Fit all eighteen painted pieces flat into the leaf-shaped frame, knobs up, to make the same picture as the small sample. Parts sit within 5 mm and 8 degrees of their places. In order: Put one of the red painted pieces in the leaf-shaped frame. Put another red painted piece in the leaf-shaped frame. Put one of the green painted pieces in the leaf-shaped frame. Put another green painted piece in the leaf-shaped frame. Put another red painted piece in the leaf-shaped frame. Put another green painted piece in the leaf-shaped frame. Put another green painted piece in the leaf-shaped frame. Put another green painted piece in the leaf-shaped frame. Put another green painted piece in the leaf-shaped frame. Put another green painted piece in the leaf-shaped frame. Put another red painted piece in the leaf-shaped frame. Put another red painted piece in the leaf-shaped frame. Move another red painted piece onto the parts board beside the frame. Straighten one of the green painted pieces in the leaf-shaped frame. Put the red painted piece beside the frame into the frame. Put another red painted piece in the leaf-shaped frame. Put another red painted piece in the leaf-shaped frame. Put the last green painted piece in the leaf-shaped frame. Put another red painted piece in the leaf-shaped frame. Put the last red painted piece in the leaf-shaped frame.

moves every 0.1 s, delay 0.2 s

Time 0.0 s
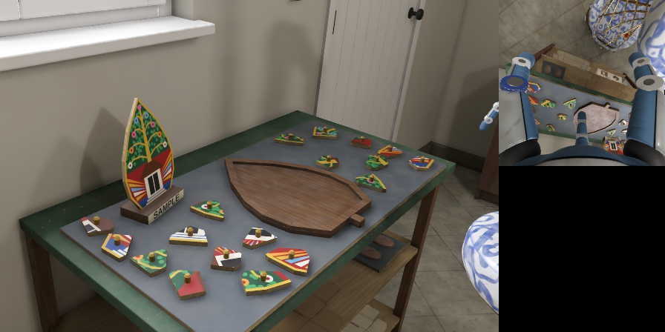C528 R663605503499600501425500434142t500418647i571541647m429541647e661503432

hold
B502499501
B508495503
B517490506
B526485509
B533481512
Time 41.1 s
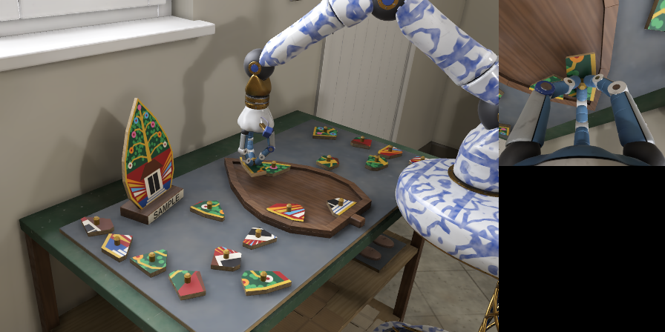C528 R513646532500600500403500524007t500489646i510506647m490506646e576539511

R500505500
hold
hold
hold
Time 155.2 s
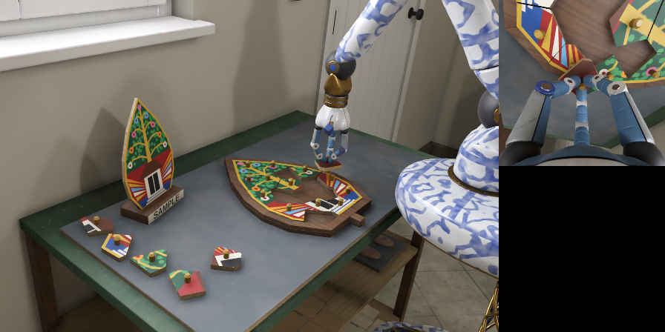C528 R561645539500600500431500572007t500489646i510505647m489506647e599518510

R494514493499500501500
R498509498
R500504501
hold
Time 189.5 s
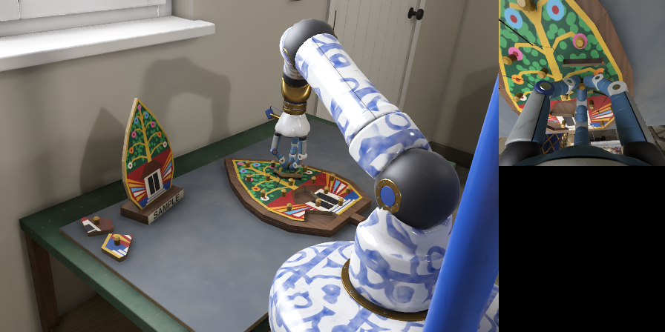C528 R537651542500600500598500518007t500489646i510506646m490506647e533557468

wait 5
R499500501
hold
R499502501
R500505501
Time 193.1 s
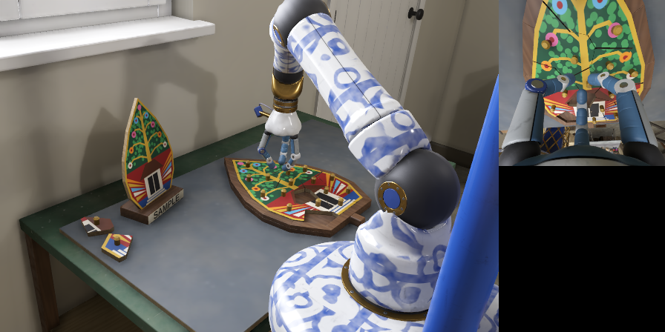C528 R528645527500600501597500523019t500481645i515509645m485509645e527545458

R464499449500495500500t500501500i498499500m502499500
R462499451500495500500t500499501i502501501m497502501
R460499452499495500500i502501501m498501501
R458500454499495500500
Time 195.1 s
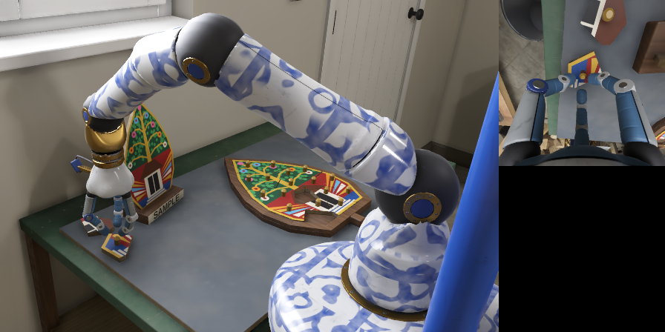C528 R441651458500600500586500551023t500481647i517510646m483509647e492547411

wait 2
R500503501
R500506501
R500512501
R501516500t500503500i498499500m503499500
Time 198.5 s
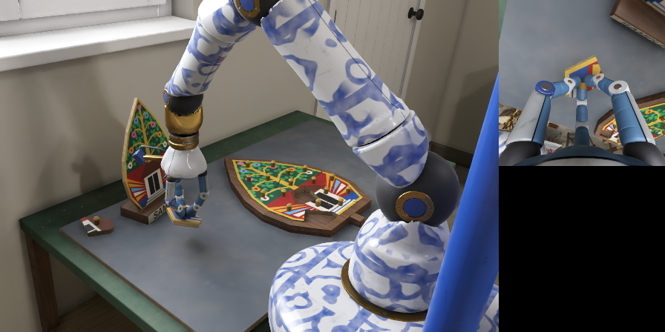C528 R479644469500600500551500586007t500490646i511506646m490506647e512527420

R562499519500476500500
R562500518499476500500
R561500518499476499500
R560499519500476499500
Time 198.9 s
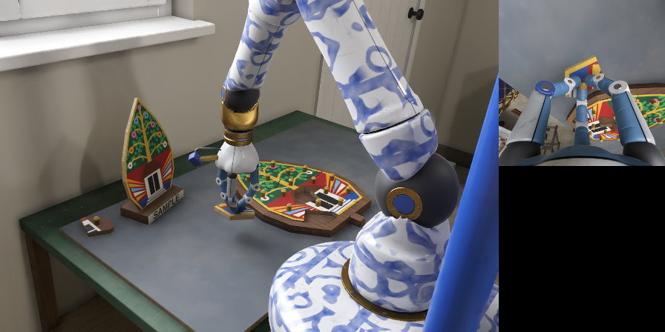C528 R506644477499600500517500599007t500490646i511506646m490506647e526520429

R561500519500476499500
R559501518500477500500
R554503516500479500500
R541509512500484499500
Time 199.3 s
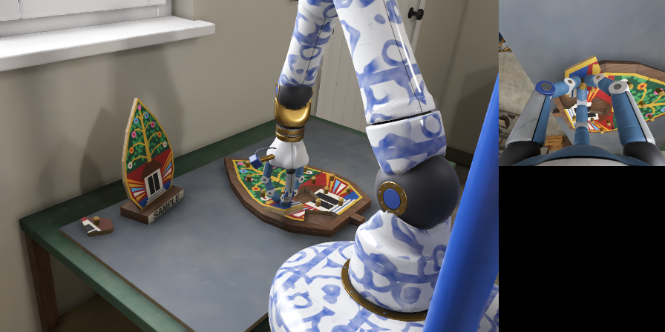C528 R533644485500600500481500598007t500490646i511506646m490506647e541517437

R526516508500489499500
R512515504
R504511501
R500506500500500500500
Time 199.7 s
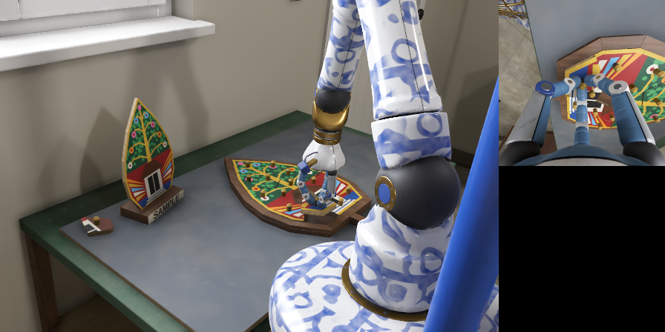C528 R551648490500600500458500591007t500490646i511506646m490506647e551519444

hold
hold
hold
R501499501
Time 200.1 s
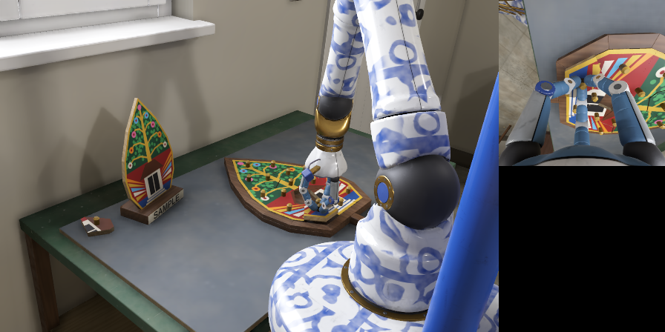C528 R552651490500600500457500590007t500490646i511506646m490506647e552521447

R501499502500501500500
R501500502
R501502501500501500500
R501505501
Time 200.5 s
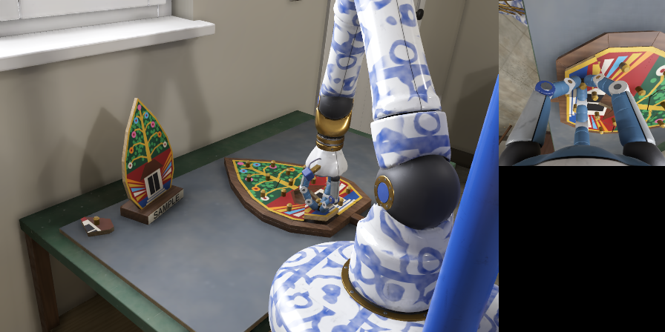C528 R552651491500600500458500591007t500490646i511506646m490506647e552521447

R501507500
R500508500
R500508500
R500505500t500506497i488495494m513495493
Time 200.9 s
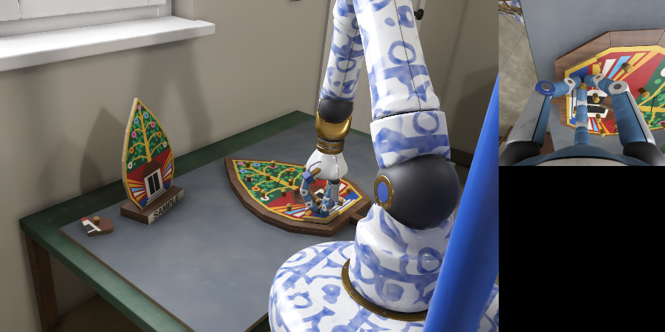C528 R553654491500600500458500591007t500490646i511506646m490506647e552522448

R500504500
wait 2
R500501499
R500499500
hold
R500499501
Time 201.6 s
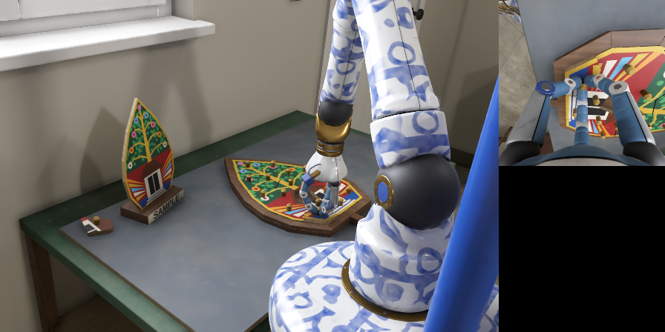C528 R553655491500600500458500591007t500491645i511507646m490507647e552523449

R499500501
R499500501
R500501501
R500502501
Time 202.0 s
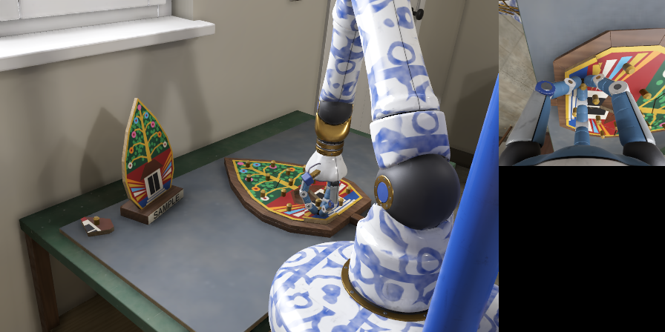C528 R552655491500600500458500591007t500490646i511507646m490506647e552523449

R500503500
R500503499t500505498i488496494m514494492
hold
hold
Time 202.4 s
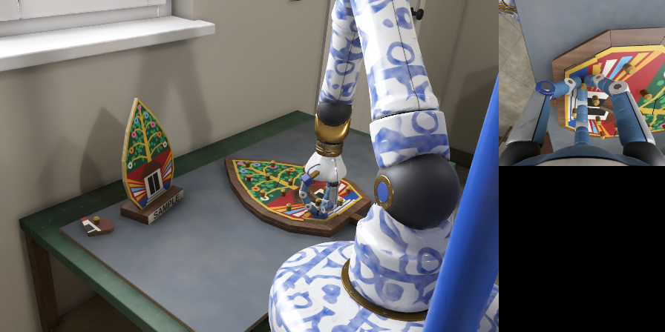C528 R552655492500600500458500591007t500490646i511507646m490506647e552524450

R501500499
hold
hold
hold
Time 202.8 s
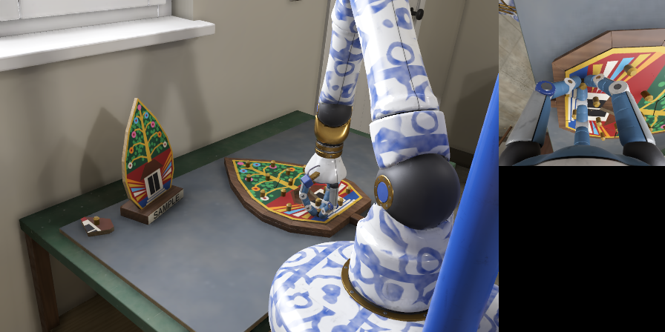C528 R552656491500600500458500591007t500490646i511507646m490506647e552524450

Rt500503498i494498497m507497496
Rt500501500i499500500m501500500
Rt500499500i501500500m499500500
R500499500t500498500i501501500m499501500
Rt500498500i502501500m498501500
Rt500497500i502502500m498501500
Rt500497500i502502500m498502500
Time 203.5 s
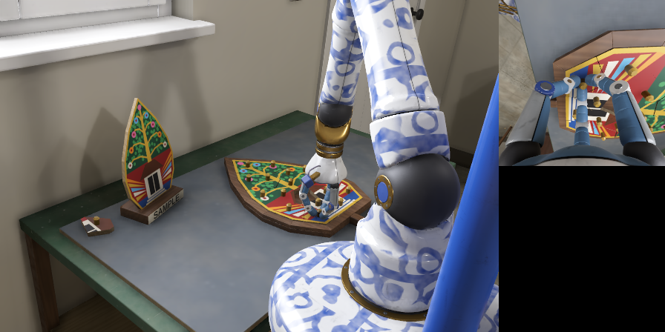C528 R553656491500600500458500591010t500488646i513507647m489507647e552524450

Rt500497500i501501500m498501500
hold
Rm499500499
R500497500t500495500i503501500m496502499
R500491500t500495500i504502500m495502500
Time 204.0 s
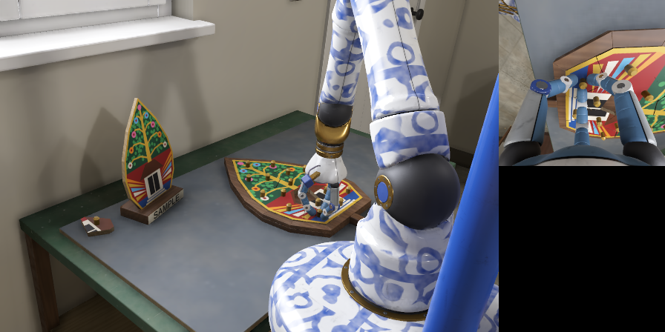C528 R553656491500600500458500591017t500484647i515509647m486508647e552524450

R500484499m496502500
R499476499t500498500
R492478495500502500500
R481487489500505499500
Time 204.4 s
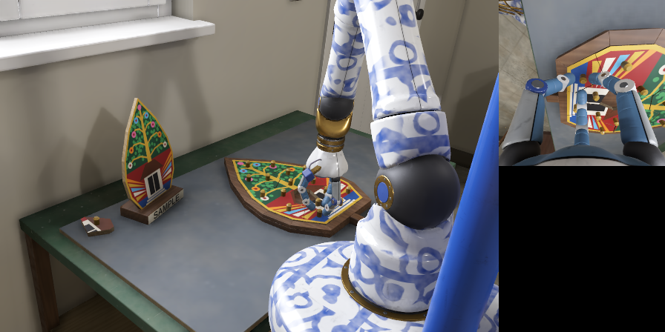C528 R553651491500600500458500591026t500479647i518511647m482510647e552522447

R468496481500508499500t500502499i497498498m503499499
R455499473501511499500t500506498i493495497m507496497
R447500468501514499500t500501500i498499500m501499500
R443500469501514500500t500503499i496498498m503498498
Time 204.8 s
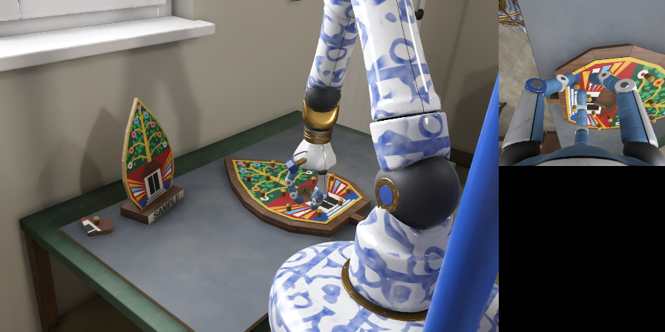C528 R542646485501600501467500594024t500480646i517510646m483510646e548517440

R443500471501514500500t500498502i503502502m497501502
R442500472501514500500t500499501
R440500474501514500500
R440500477501514500500
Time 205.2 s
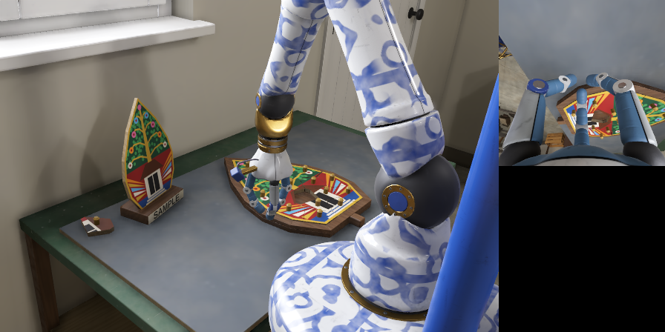C528 R517646472502600502487498599019t500482646i515509646m485509646e534516430

R438500479501514500500
R438500482501515500500
R437500486501515500500
R436501491501514501500
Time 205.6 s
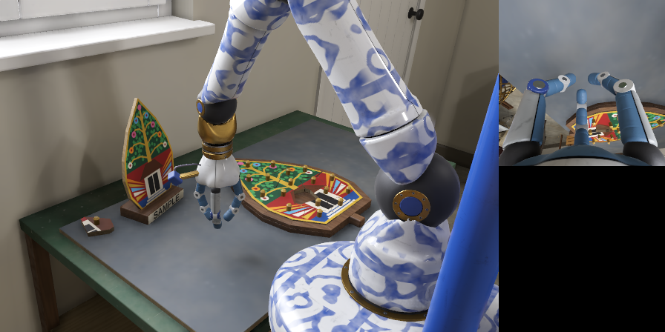C528 R490646463504600503508497600023t500481647i517510647m483509647e520520420

R435501496501514501500
R435501502501514501500
R437501509501514501500
R438501516502514501500
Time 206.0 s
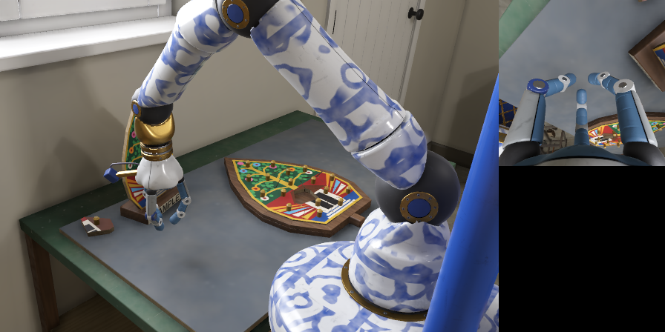C528 R462646460505600503530496595023t500481647i517510647m483509647e505530414

R441501523502514501500
R446501529502513501500
R457505529501511501500
R471511524501508502500
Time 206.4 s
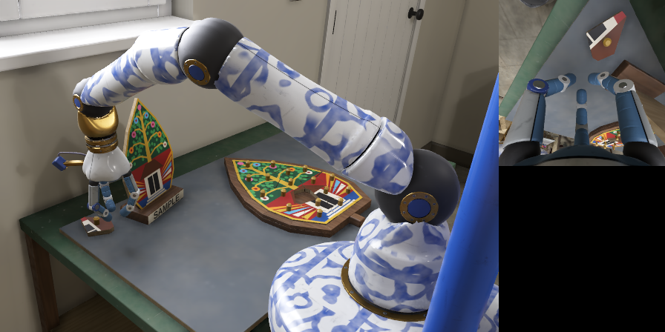C528 R436646467506600504549493587023t500481647i517510647m483509647e493550417

R484513516501505502500
R494510509
R499507504
hold
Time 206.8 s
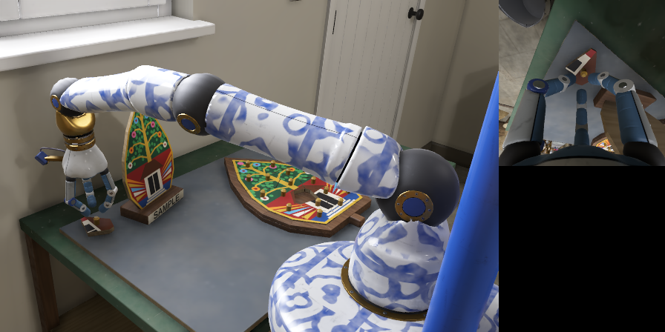C528 R425650475506600505557493582023t500481647i517510647m483509647e488573428

hold
hold
hold
hold
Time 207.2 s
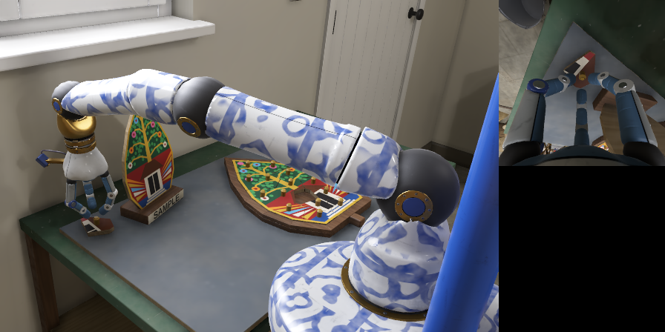C528 R425651476505600505557493582023t500481647i517510647m483509647e488574429

R500502500
R501506500
R501512501
R501516501t500503500i497498500m503499500
R501514501t500505500i495497500m505498500
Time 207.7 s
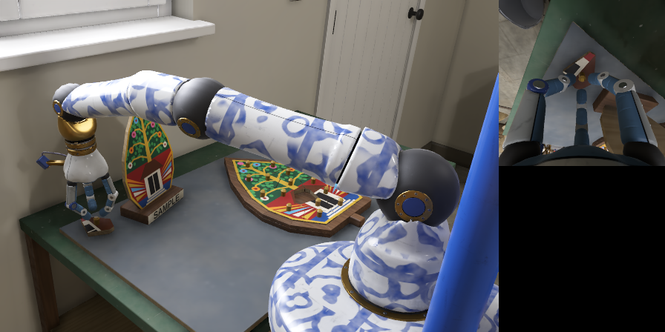C528 R425653476505600505557493582023t500481647i517510647m483509647e488574429

R501509500t500505500
Rt500505500i495497500m505497500
Rt500505500i495497500m505497500
Rt500505500i495497500m505497500
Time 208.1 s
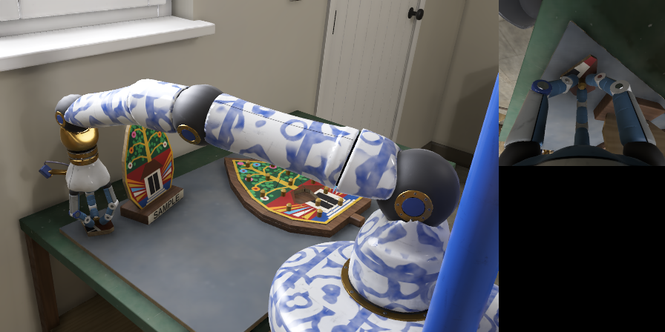C528 R425658476505600505557493582013t500486647i513507647m487508647e488577430

Rt500501500i497499499m502499499
Rt500503498i493496496m507496496
Rt500507496i489494493m511494493
R500497500t500509495i488493492m513493492
R500492500
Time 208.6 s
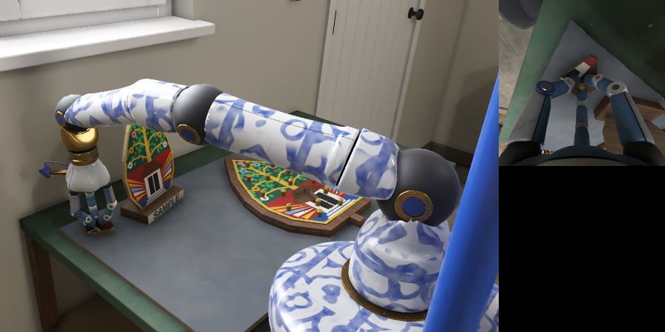C528 R425658476505600505557493582008t500488647i510506647m489506647e488577429

R500483500m512494493
R500478500t500508496
R500481500
R500487500
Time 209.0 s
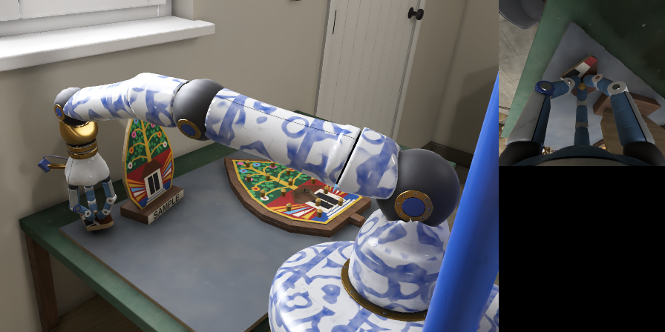C528 R425653476505600505557493582007t500489646i510506647m490506647e488575429

hold
hold
hold
R503497497499499500500
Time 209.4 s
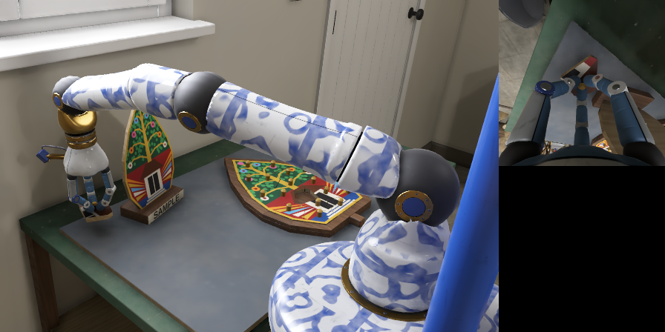C528 R425649476505600505557493582007t500489646i510506647m490506647e489572429

R508493492499496500500
R520489481499491500500
R533487472499486499500e511441466
R547490472499482499500e519439469
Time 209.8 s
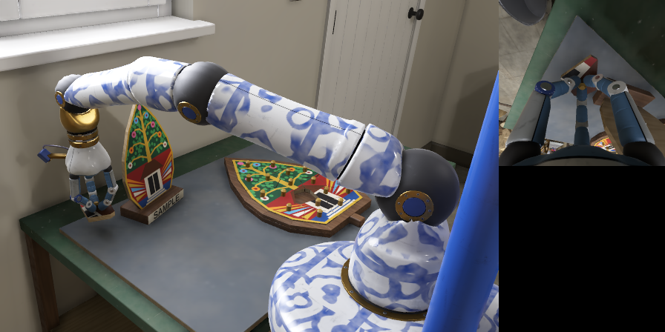C528 R428647474505600504554494584007t500489646i510506647m490506647e489568427

R557495478499479499500e525444479
R562498488498478499500e529453492
R563498498498479499500
R563499509498479499500
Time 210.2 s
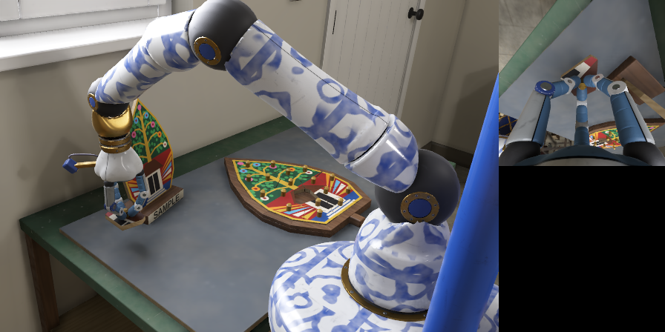C528 R449644463504600504529495596007t500489646i510506647m490506647e496542415

R562499516498479499500
R560499522498479499500
R558499526498479499500
R556500529498479499500
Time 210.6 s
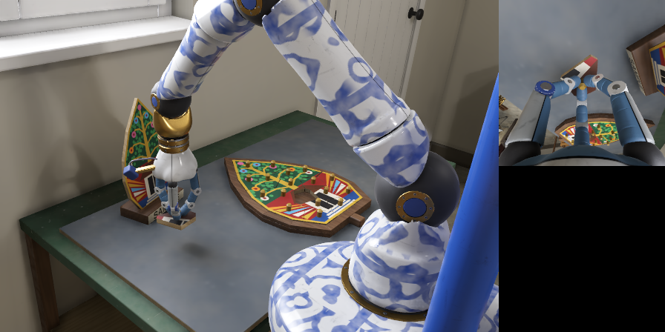C528 R476644466502600503497497600007t500489646i510506647m490506647e510527418

R555500531498479499500
R554499534499479500500
R552499535499479500500
R551500537499479500500
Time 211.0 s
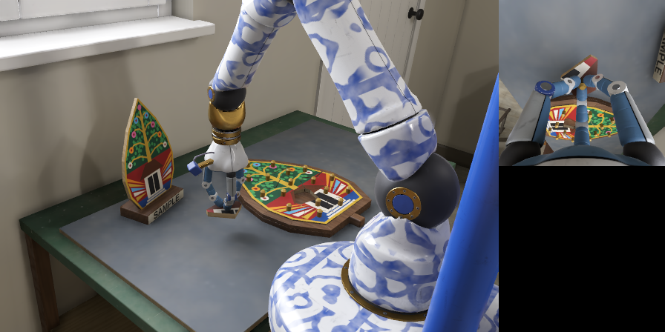C528 R500644479502600502466499594007t500489646i510506647m490506647e523522429

R550500538499479500500
R550500539499479500500
R548500539499479500500
R546501539500480500500
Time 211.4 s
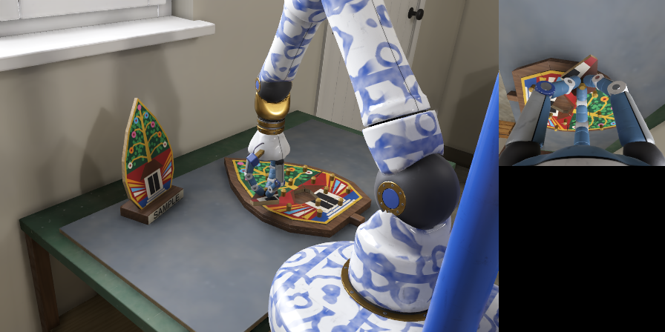C528 R523644495501600501439500579007t500489646i510506647m490506647e537522441

R542503536500482501500
R531510527500486501500
R519516517500491500500
R508515507i488495494
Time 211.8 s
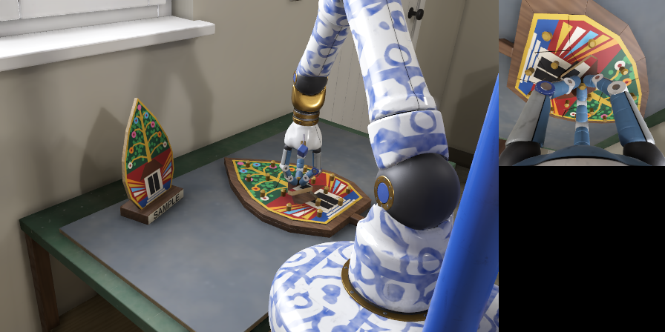C528 R542645510500600500419500559007t500489646i510506647m490506647e549526452

R502510502501499500500
R500505500
hold
hold
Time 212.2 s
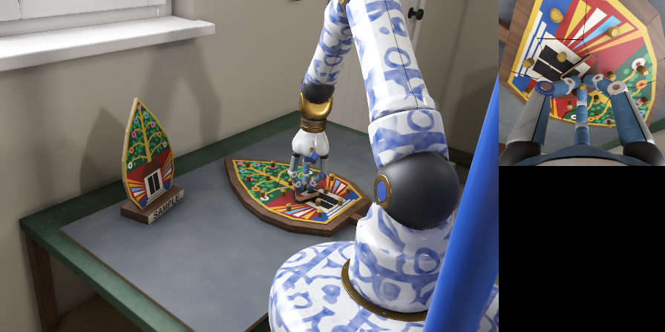C528 R546650513500600500416500554007t500489646i510506647m490506647e552531457

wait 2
R501500501501500500500
R501500501501500501500
R502501501
R501505501
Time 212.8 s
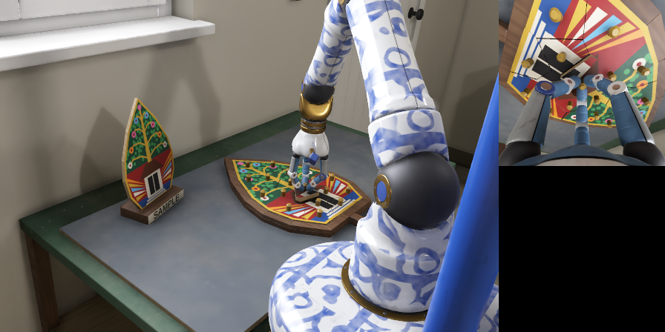C528 R546651514500600501416499554007t500489646i510506647m490506647e552531457

R500508500
R500508500
R500508500
R500506500
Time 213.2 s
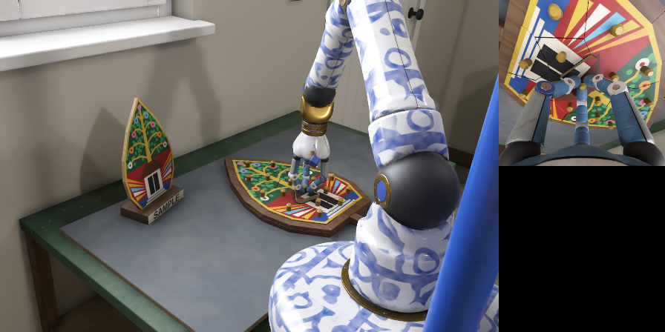C528 R546653514499600501416498554007t500489646i510506647m490506647e553532458

hold
hold
R500500500
hold
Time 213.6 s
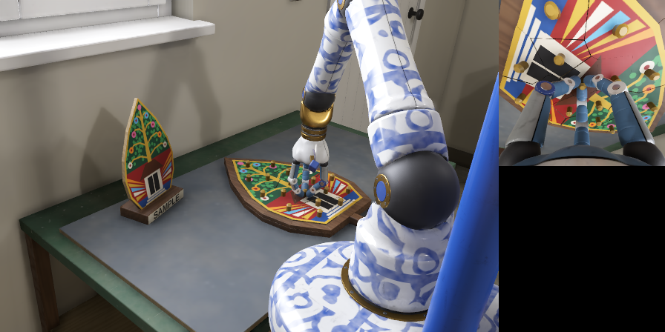C528 R546655514499600501416498554007t500489646i510506647m490506647e553533459

hold
Rt500506497i491495496m509495496
Rt500502499i497498499m503498499
Rt500499500i501500500m499500500
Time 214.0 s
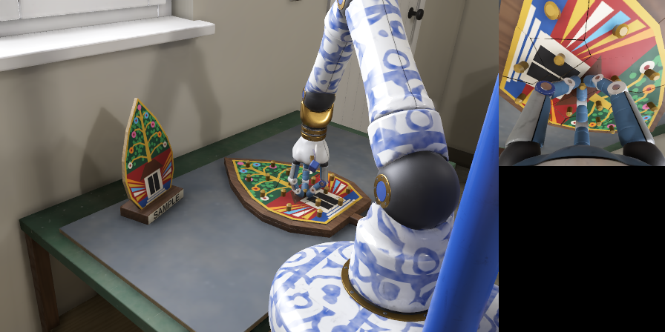C528 R546655514499600501416498554007t500489646i510506647m490506647e553533459

Rt500499500i501501500m499501500
Rt500498499i501501499m499501499
Ri502502499m498501499
Rt500497500i503502500m497502500
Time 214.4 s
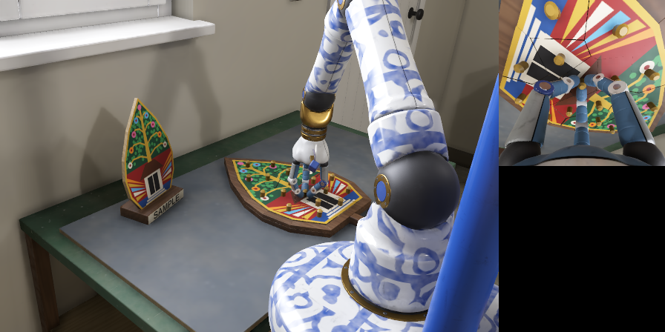C528 R546655514499600501416498554011t500487647i512507647m488507647e553533459

Ri503502500
R500499500t500497500i503502500m497502500
R500496500t500494500i505503500m496503500
R500491500i504502500
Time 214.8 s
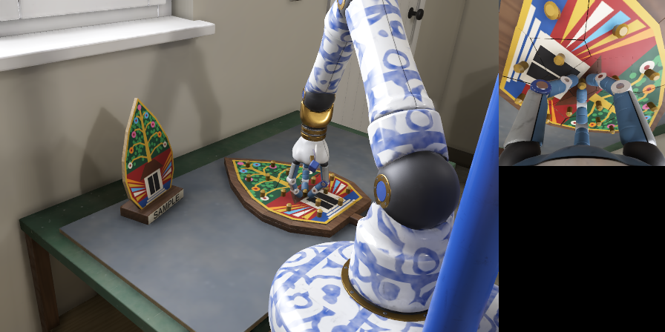C528 R546655514499600501416498554017t500485646i514508647m485508647e553533459

R501478500e498488489
R502463500500501500500
R505452500500506500500m499500500
R511446500500512500500t500497501i502501500m497501500
